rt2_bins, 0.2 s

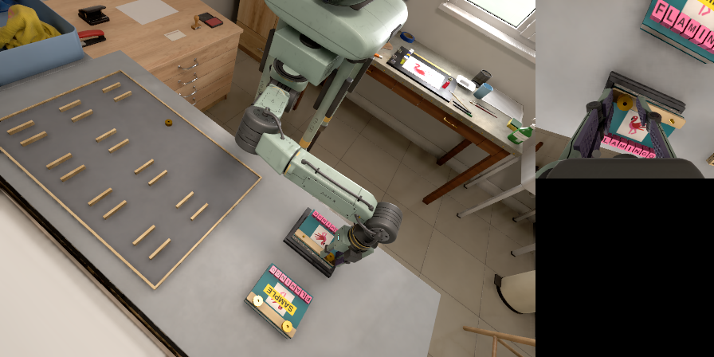R 572 452 855, 0 0 -100, 39 -92 0, 37. Base. Camera 990 278 1554, -58 -14 -80, -56 79 26

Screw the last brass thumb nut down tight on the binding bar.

0 128 128 128 128 128 128 170 128 128 128
